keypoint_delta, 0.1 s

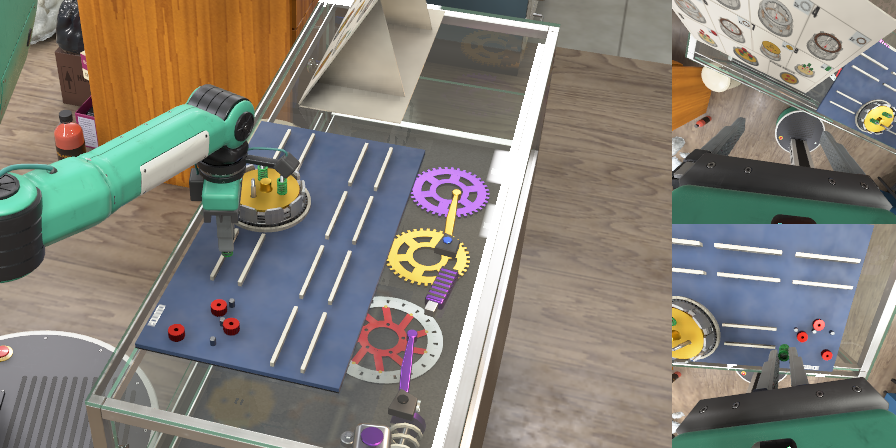R -135 1051 1203, 0 100 -1, 0 -1 -100, 15. L -61 865 1790, 0 100 0, 0 0 -100, 110. Base. Camera 1170, 1 65 76, 100 -2 0

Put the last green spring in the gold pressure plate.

R507502551500499486500500516 L500500501500500499500500499 B500500500
